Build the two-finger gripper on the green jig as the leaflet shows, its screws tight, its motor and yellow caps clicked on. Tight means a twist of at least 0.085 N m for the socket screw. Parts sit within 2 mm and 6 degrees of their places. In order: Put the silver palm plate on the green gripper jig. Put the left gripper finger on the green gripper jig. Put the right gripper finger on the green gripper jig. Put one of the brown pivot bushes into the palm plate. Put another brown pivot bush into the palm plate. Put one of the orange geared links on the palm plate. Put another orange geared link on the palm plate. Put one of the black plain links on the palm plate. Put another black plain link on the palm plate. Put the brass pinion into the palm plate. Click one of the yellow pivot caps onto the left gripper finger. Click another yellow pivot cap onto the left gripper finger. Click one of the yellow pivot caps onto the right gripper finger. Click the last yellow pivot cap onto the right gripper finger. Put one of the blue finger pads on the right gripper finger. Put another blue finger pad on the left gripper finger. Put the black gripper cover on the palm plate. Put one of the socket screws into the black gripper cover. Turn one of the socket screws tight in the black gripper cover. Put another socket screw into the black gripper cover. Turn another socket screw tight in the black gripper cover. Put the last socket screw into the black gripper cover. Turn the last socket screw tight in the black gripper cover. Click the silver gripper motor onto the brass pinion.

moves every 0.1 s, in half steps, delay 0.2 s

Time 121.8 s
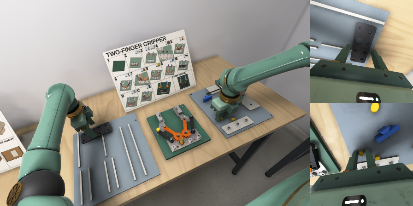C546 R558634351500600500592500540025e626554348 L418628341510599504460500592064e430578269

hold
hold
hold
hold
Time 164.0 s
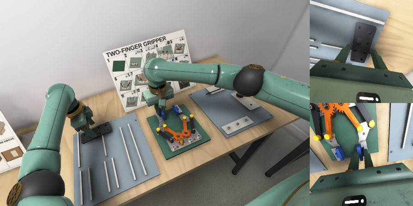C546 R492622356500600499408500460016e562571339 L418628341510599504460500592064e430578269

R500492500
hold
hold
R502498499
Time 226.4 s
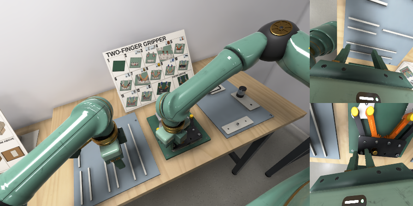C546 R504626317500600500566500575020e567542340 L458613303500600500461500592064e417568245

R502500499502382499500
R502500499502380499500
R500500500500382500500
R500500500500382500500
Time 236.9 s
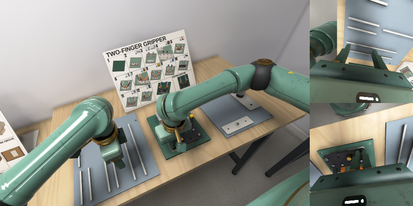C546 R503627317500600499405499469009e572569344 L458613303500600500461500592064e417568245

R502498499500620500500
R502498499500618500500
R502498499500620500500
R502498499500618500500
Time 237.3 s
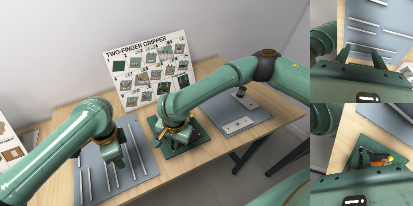C546 R504627317499600499416499554009e571561345 L458613303500600500461500592064e417568245

R502498499500618500500
R499496498500620500500
R499496498500620500500
R501496497500618500500
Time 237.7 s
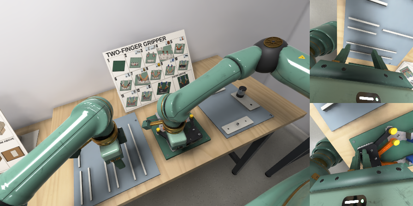C546 R504627317499600500487499599009e569552343 L458613303500600500461500592064e417568245

R502496499498618501500
R501496497498620501500
R499496498500620500500
R499496498500618500500
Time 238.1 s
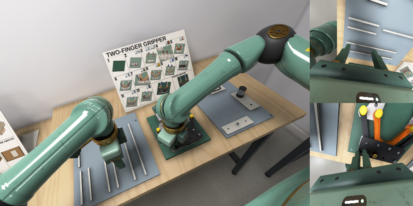C546 R504627317500600500569500573009e567543340 L458613303500600500461500592064e417568245

R499496498500620500500
R499496498500594500514
R499496498500544500511
hold
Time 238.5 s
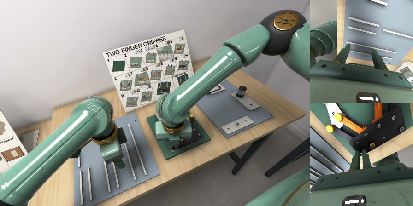C546 R504627317501600500600499492009e563534335 L458613303500600500461500592064e417568245

R500498500500500500500
R502498499500474500500
R502498499500426500500
R502498499500392500500
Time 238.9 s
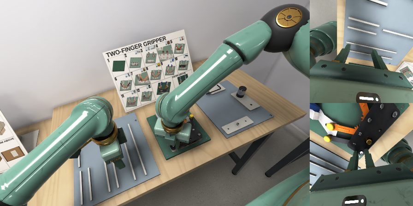C546 R504627317501600500596499472020e562532334 L458613303500600500461500592064e417568245

R503500501501382502500
R502500499501382502500
R502500499502380499500
R500500500502380499500
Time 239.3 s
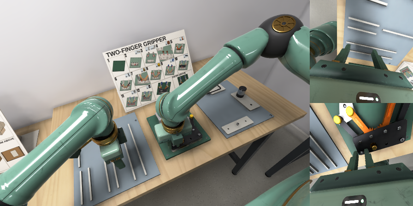C546 R504626317500600500592500539020e566540339 L458613303500600500461500592064e417568245

R500500500502382499500
R500500500500382500500
R502502499500382500500
R502502499502382499500
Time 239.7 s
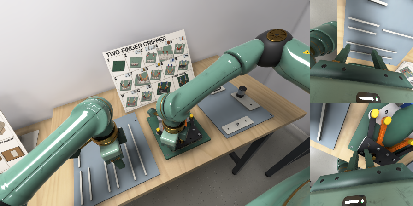C546 R504626317499600500528500596020e569549342 L458613303500600500461500592064e417568245

R502500499502380499500
R500500500500382500500
R500500500500382500500
R500500500500382500500
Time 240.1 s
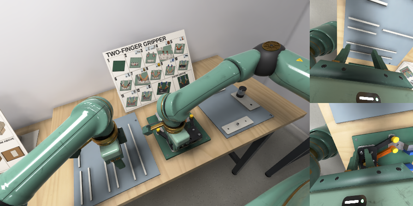C546 R504626317499600500444500583020e570558344 L458613303500600500461500592064e417568245

R502500499500382500500
R502500499500380500500
R500500500502380499500
R499500498500382500500
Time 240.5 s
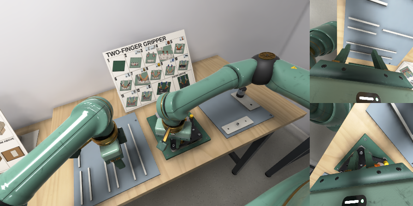C546 R504626317500600499400500509020e572566345 L458613303500600500461500592064e417568245

R499500498500382500500
R502500499500382500500e501542491
R502500499500382500500
R499500498500382500500
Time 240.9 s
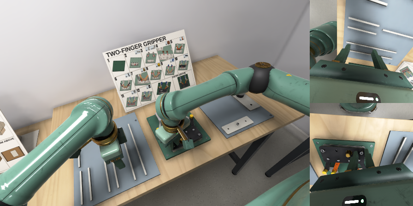C546 R503626317501600499430500428020e571573344 L458613303500600500461500592064e417568245

R499500498500380500500
R501500497500382500500
R502500499500380500500e498542484
R502500499500408500500
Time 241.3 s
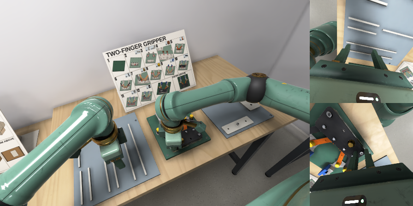C546 R503626317501600500511500401020e571581341 L458613303500600500461500592064e417568245

R500500500500454500500
hold
hold
hold
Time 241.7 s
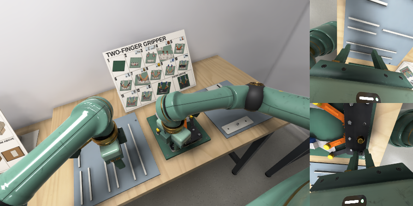C546 R503626317501600500568500427020e571588339 L458613303500600500461500592064e417568245

R501500497500500500480
hold
hold
hold
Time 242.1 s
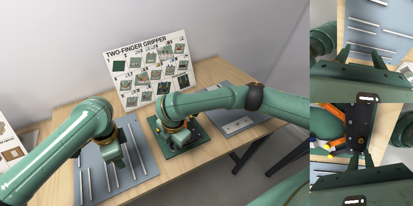C546 R503626317501600500568500427009e571588339 L458613303500600500461500592064e417568245

R500500500500526500500
R500500500500574500500
R500500500500606500500
R500500500500618500500e503466514
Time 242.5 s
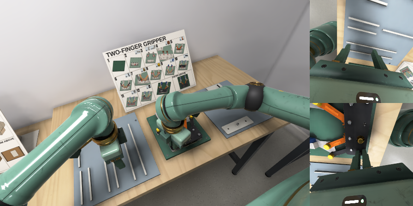C546 R503626317501600500563500422008e571587339 L458613303500600500461500592064e417568245

R500500500500620500500
R500500500500620500500
R500500500502620499500
R500500500502618499500e501466508
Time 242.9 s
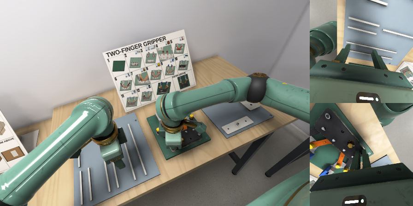C546 R504626317501600499486499401008e571580342 L458613303500600500461500592064e417568245

R500500500500618500500
R500498500500620500500
R502498499500618500500
R502498499502620499500
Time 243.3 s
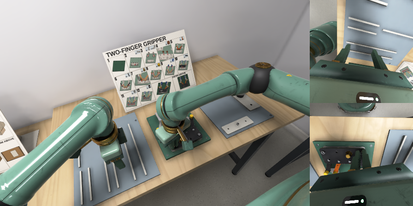C546 R503627317500600499414499449008e572572344 L458613303500600500461500592064e417568245

R502498499502618499500e498466501
R502498499500618500500
R502498499500618500500
R502498499500620500500
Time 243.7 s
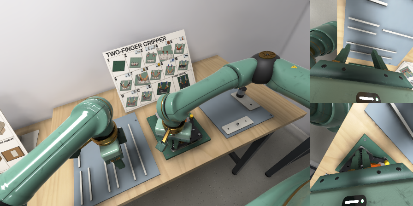C546 R504627317499600500406499534008e571564345 L458613303500600500461500592064e417568245

R502498499500620500500
R502498499500620500500
R501498497500620500500
R501498497500620500500
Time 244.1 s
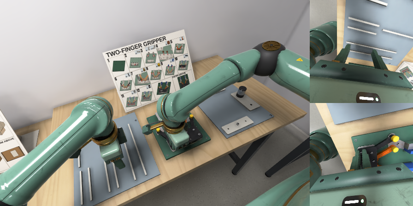C546 R504627317499600500466499594008e570555344 L458613303500600500461500592064e417568245

R501498497498620501500
R501498497498618501500
R501498497500618500500
R501498497500620500500
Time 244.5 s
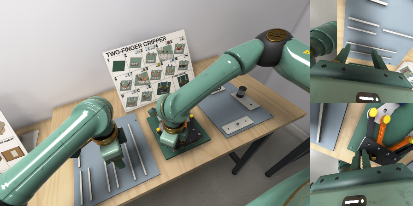C546 R504627317500600501552500586008e568546341 L458613303500600500461500592064e417568245

R501498497500620500500
R498496496498618501500
R498496496500594500514
R499496498500546500512
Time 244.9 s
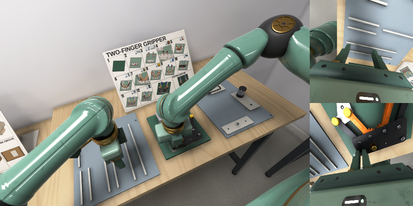C546 R504627317500600501599499514008e565537337 L458613303500600500461500592064e417568245

hold
hold
R502498499500472500500
R501498497500426500500
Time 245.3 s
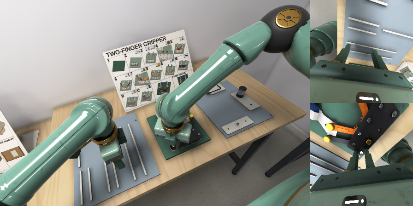C546 R504627317501600500596499472020e563533334 L458613303500600500461500592064e417568245

R502498499500392500500
R500500500500382500500
R500500500500382500500
R502500499501382502500
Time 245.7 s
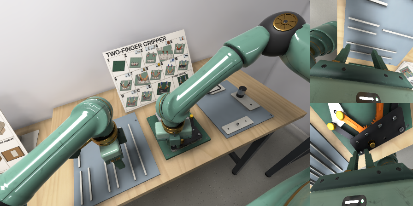C546 R504626317501600500598499518020e565538338 L458613303500600500461500592064e417568245

R502500499503380501500
R502502499502380499500
R500502500502382499500
R500500500500380500500
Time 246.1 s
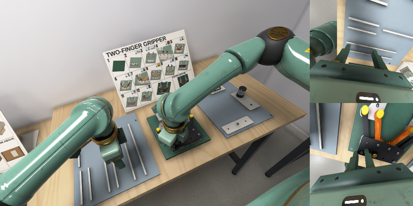C546 R504626317499600500548500588020e568547342 L458613303500600500461500592064e417568245

R502500499500382500500
R500500500502382499500
R500500500502382499500
R500500500500380500500
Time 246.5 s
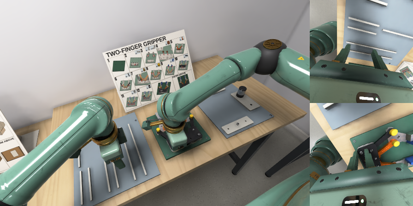C546 R504627317499600500463500593020e571556344 L458613303500600500461500592064e417568245

R502500499500380500500
R501500497500382500500
R501500497500382500500
R500500500500380500500
